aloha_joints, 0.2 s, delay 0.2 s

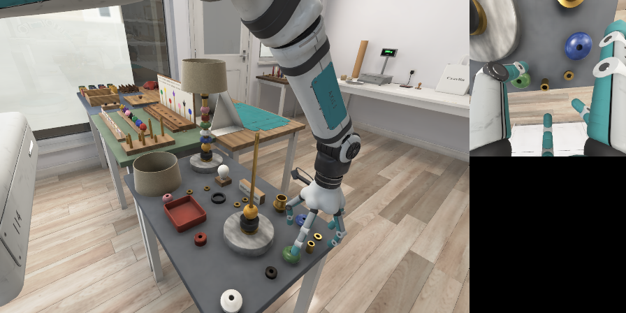R joints 6 67 73 0 40 52, 684 -71 79, -1 0 -100, 53 -85 0, 98, tips 0 -63 147, 112 -37 130, 32 44 147, -32 44 147, -112 -37 129. Torso joints 747. Base. Camera 241 -292 528, 53 71 -48, 81 -58 4
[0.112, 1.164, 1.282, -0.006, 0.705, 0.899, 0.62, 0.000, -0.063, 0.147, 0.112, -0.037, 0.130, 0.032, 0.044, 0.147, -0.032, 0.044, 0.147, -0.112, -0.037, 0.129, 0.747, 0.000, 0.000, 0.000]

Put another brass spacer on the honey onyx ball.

[0.093, 1.303, 1.017, -0.001, 0.817, 0.824, 0.42, 0.000, -0.048, 0.147, 0.112, -0.037, 0.130, 0.021, 0.029, 0.137, -0.021, 0.029, 0.137, -0.113, -0.036, 0.130, 0.747, 0.000, 0.000, 0.000]
